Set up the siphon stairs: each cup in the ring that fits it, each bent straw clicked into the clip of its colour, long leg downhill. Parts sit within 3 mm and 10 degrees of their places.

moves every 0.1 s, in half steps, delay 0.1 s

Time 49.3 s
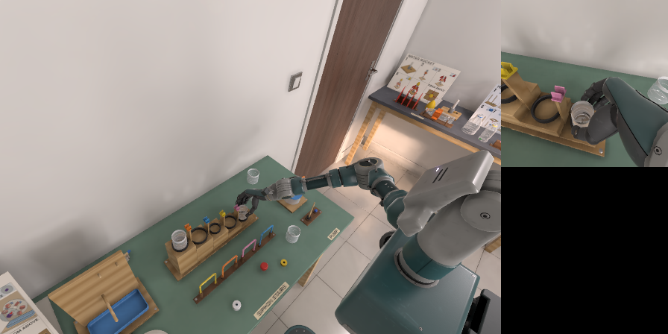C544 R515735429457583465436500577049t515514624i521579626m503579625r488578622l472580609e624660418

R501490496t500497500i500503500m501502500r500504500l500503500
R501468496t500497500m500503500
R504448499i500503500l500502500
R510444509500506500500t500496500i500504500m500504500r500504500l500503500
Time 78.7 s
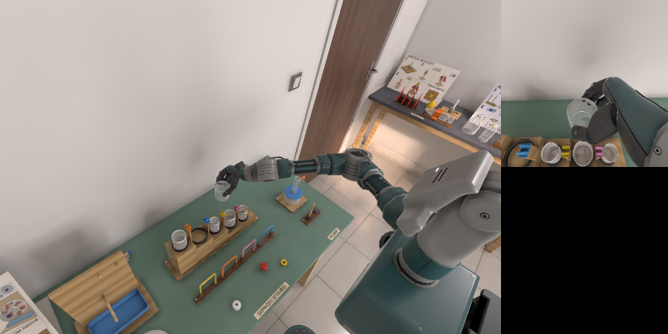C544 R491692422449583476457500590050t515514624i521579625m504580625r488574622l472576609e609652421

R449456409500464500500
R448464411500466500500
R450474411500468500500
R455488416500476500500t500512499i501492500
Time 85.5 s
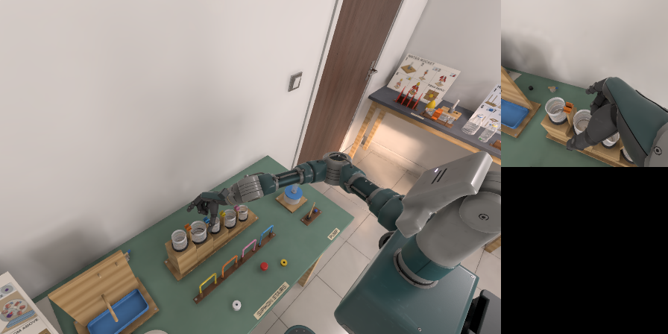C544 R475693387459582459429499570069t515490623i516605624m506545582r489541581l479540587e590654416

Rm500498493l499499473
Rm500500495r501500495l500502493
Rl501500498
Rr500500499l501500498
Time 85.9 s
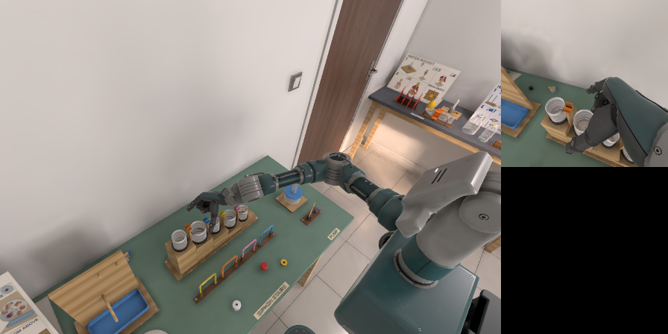C544 R475693387459582459429499570071t515488623i515605624m506544574r490540566l479538562e590654416

hold
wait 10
R523500498506502500500t500508502i499492502
R546504497515502500500t500514502i499486502
R561512497521504499500t501515499i500484497
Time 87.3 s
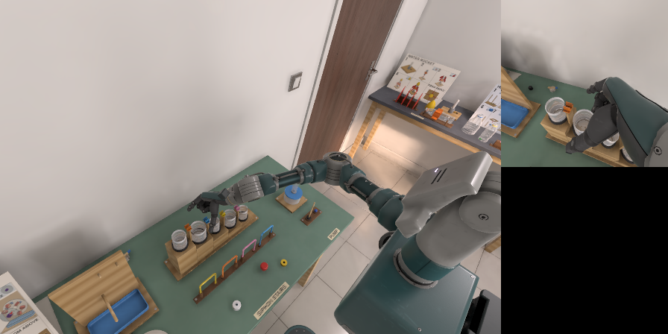C544 R476693387459582461429498570069t515489623i515604624m506544574r490540566l479539560e591654416

R561520495525506498500t500512495i500489494e533508506
R558528492528508497500t500510489i500490487e528512503
R557528494530508497500t500511484i501489485e526512502
R558530492530508497500t501510487i502489489
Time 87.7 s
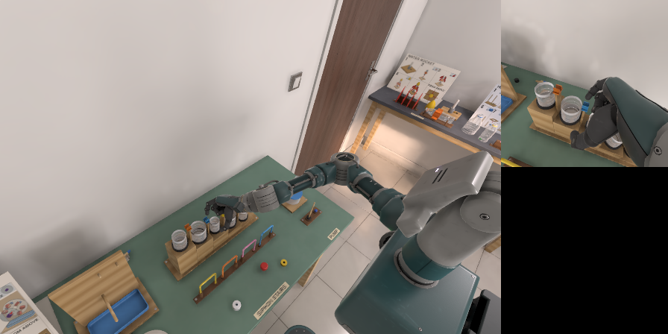C544 R489696387459588477432487572041t515508619i515585619m506544574r490540566l479539560e599656418

R559530494528508497500t502512492i502490495
R557532494528506497500t501510497i501491499
R555534493530506497500t501511499i501492500
R555536493530508497500t500508500
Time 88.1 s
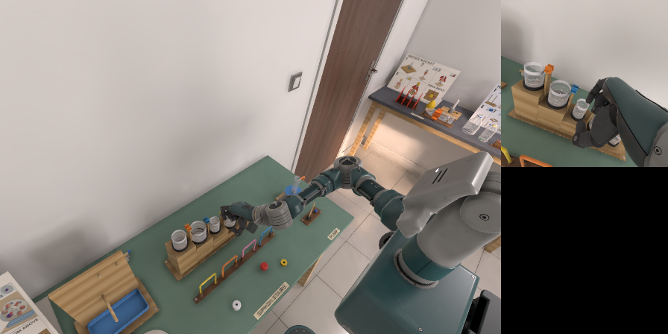C544 R501703387459591497435474572020t517522607i517571608m506544574r490540566l479539560e604660418

R556536491528508497500i501495500
R555538493528508497500t500496500i500497499e515524491
R553540495530506497500t500496499i501495498m501500499r500500499l500501498e511522490
R551542494530506497500t501500500i500499500m501500500r500500501l500500499e507526487
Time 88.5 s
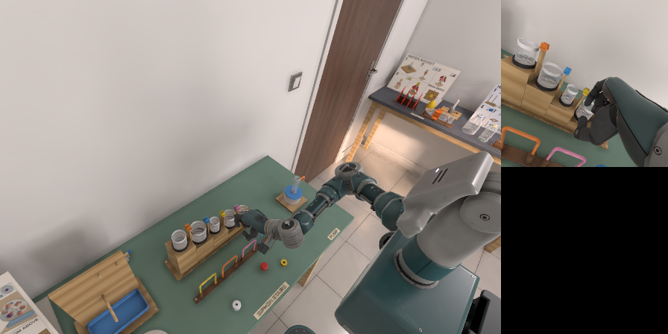C544 R513710387462591518439460568010t517529607i518564608m506544574r490540566l479539560e607665416

R547542493527508499500m500500501e508532485
R539542493519506499500t500504500r500500501e509528488
R530540495511502499500t500501499i500499499r500500499e511520490
R517526498t500503498i501496498m500500498r500500497l500501498
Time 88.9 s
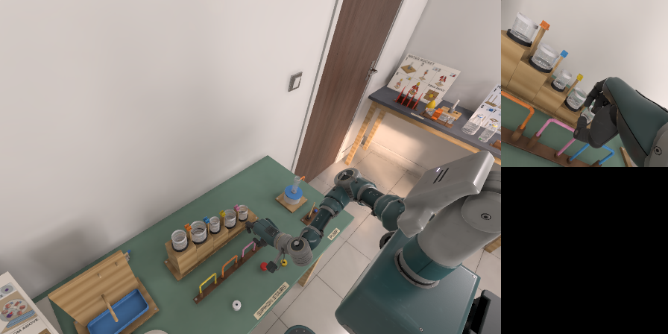C544 R522719387464586536441449563010t518528607i518563608m506544574r490540566l478539559e609671413

Rt500501500i499500500m501500500r500501500l501500500
Rm500500501r500500501
Ri499502501m500500501
R499502498502502500500l500500501
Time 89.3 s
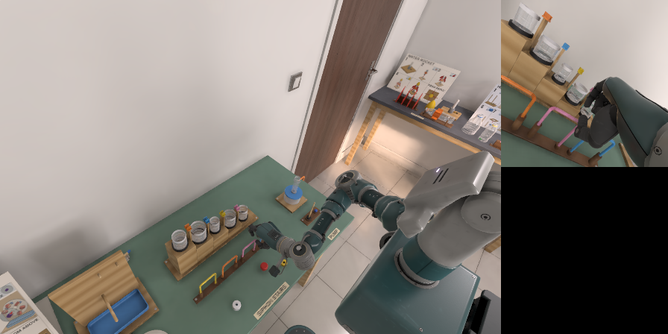C544 R525722387464586537441448562007t518530606i518563607m507543574r490540566l479539559e610672413

R498516500502502499500t500502499i500498499m500500499r500500499l500501500
R496532501t500501500i500499500m499500500r500501500
R496536501t500502500i500498500m500500499r500500499
R498528500t500500501i500501501m500500501r500500501
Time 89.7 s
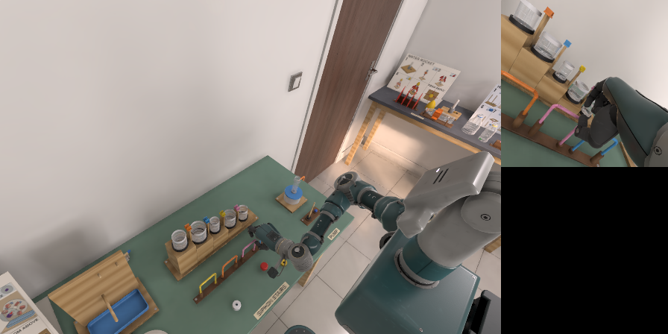C544 R524725388465586538441448562006t518531606i518562607m506543574r490540566l479539559e609674412

R500514498l500499500
Ri500501500m500500501
hold
Rt500503500i500497500
Rt500505500i500495500r500500499
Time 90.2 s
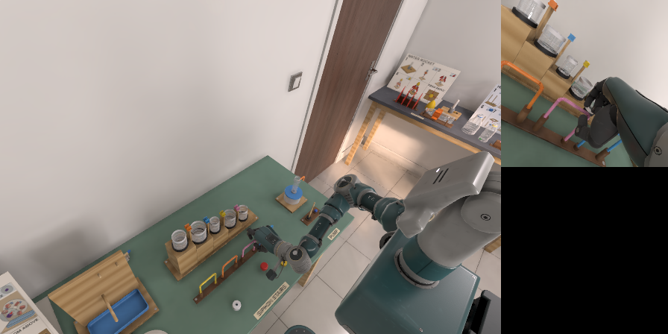C544 R524729388465586538441448562006t518531607i518563608m506543575r490540567l479539559e609676411

hold
Ri501495500
Ri501495500
Rt500501500i501495500
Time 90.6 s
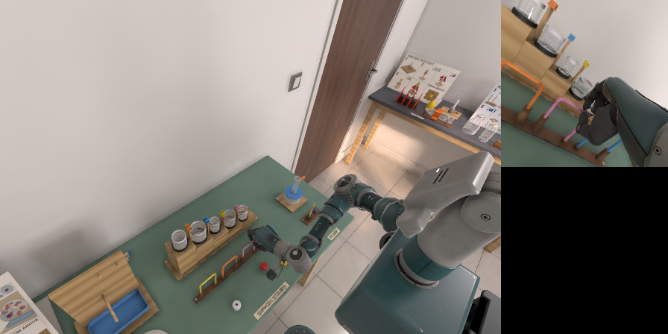C544 R524729388465586538441448562000t518536607i519557608m506543575r490540566l479539559e609676411

Rt500502500i500495500
Rt500503500
Rt500499499i500499499
Rt501502497i501497497m500500498r500500499l500501499
Rt501504496i501495496m500500497r500500497l501500497
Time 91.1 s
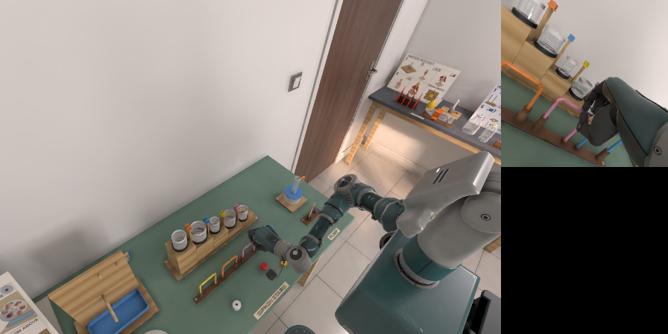C544 R524729388465586538441448562000t517537607i519554609m506543575r490540566l479539559e609676411

Ri501495497m500500497l501501497
Rt500505498i501494498m500500497r500500497
Rm500500497r500500497l501501498
Rm500500497l500500498
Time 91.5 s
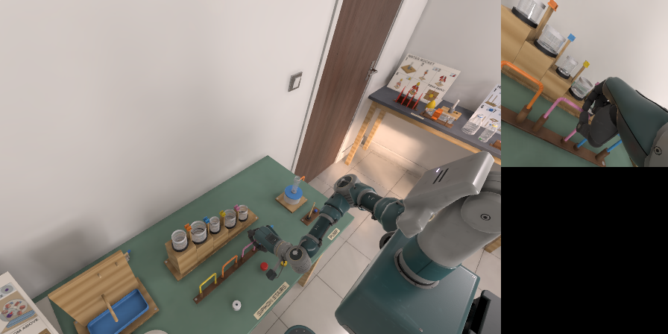C544 R524729388465586538441448562000t518537605i519552607m506543571r490540563l479540556e609676411

Rt500506498i501495497m500500497r500500497l500500498
hold
R499496498t500506497m500500497r500501497l500501498
R499478498e496486507
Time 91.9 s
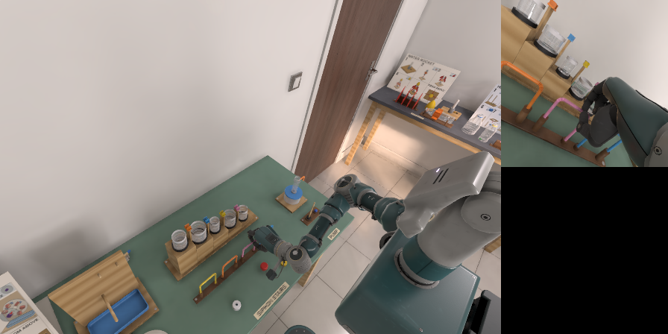C544 R524729388465586538441448562000t518537606i519552608m506543568r490540560l479540554e609676411

R498458501m500500497r500501498l500501498e499476514
R493448521
R485448544498500500500m500501498r500501499l500501499
R475444566494498499500
